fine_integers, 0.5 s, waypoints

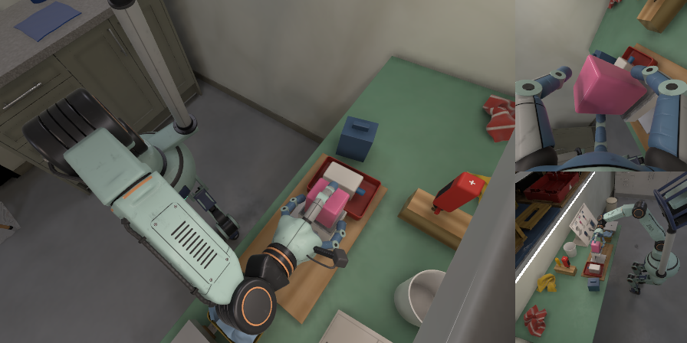R 477 283 215, -19 92 -34, 5 -33 -94, 96, tips 0 -55 146, 49 28 146, -49 27 146. Base. Camera 576 101 722, -44 22 -87, 63 77 -12
47690,28341,21471,-19100,-1827,1476,9586,0,-5545,14636,4914,2750,14613,-4886,2741,14628,0,0,0

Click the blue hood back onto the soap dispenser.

48411,23720,23618,-19106,-1762,1403,10189,0,-5847,14636,5111,2953,14614,-5085,2942,14628,-31,-29,1
